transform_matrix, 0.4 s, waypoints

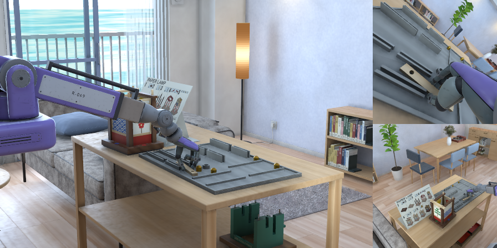R 679 -11 802, 0 0 -100, 99 -14 0, 18, tips 15 31 121, 24 64 123, 7 63 122, -8 30 72, -17 30 63. Base. Camera -415 -1712 1399, 53 82 -21, 84 -54 -1
matrix: 0.137 0.991 -0.002 0.679 0.991 -0.137 0.002 -0.011 0.002 -0.003 -1.000 0.802; gripper: 0.018; thumb: 0.015 0.031 0.121; index: 0.024 0.064 0.123; middle: 0.007 0.063 0.122; ring: -0.008 0.030 0.072; little: -0.017 0.030 0.063
base: 0.000 0.000 0.000

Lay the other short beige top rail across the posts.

matrix: 0.137 0.991 0.001 0.679 0.991 -0.137 0.001 -0.008 0.002 0.001 -1.000 0.813; gripper: 0.003; thumb: 0.016 0.040 0.119; index: 0.023 0.058 0.122; middle: 0.006 0.059 0.121; ring: -0.008 0.028 0.066; little: -0.016 0.030 0.059
